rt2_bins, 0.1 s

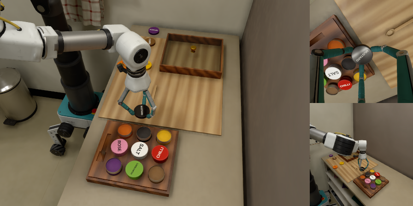R 485 -379 100, 2 1 -100, 88 47 2, 52, tips 0 -31 197, 28 18 198, -29 17 198. Base. Camera 650 -950 870, -12 62 -78, 98 19 -1

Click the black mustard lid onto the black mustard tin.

0 132 116 126 128 127 130 201 128 128 128 128 128 128 128 128 128 128 128 128
